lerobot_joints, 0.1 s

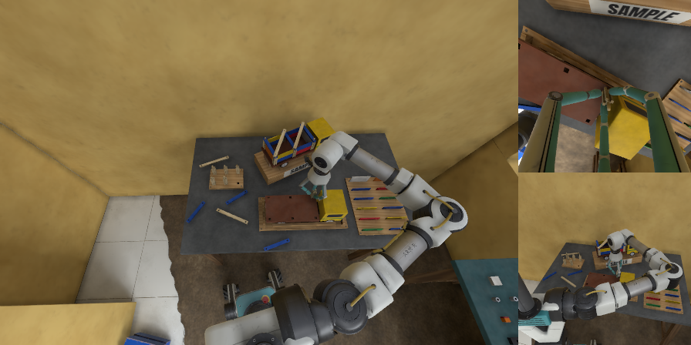R joints 99 76 -92 110 -90 94 -42, 438 -357 915, -2 -4 -100, -24 -97 5, 20, tips 0 -13 198, 16 8 199, -17 9 199. Torso joints 301. Base. Camera 106 -27 1809, 48 -12 -87, -26 -97 0
{"j1.pos": 99.1, "j2.pos": 76.1, "j3.pos": -92.3, "j4.pos": 110.4, "j5.pos": -89.9, "j6.pos": 94.1, "j7.pos": -41.7, "grip.pos": 11, "thumb_x.pos": 0.0, "thumb_y.pos": -13.2, "thumb_z.pos": 197.9, "index_x.pos": 15.6, "index_y.pos": 7.9, "index_z.pos": 199.1, "middle_x.pos": -16.5, "middle_y.pos": 8.5, "middle_z.pos": 199.0, "t1.pos": 301.2, "forward.pos": 0.0, "left.pos": 0.0, "turn_left.pos": 0.0}

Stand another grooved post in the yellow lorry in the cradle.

{"j1.pos": 99.5, "j2.pos": 76.0, "j3.pos": -91.9, "j4.pos": 110.3, "j5.pos": -89.5, "j6.pos": 94.8, "j7.pos": -41.7, "grip.pos": 13, "thumb_x.pos": 0.0, "thumb_y.pos": -17.2, "thumb_z.pos": 198.8, "index_x.pos": 16.5, "index_y.pos": 8.8, "index_z.pos": 199.1, "middle_x.pos": -15.9, "middle_y.pos": 8.8, "middle_z.pos": 198.9, "t1.pos": 301.3, "forward.pos": 0.0, "left.pos": 0.1, "turn_left.pos": 0.0}
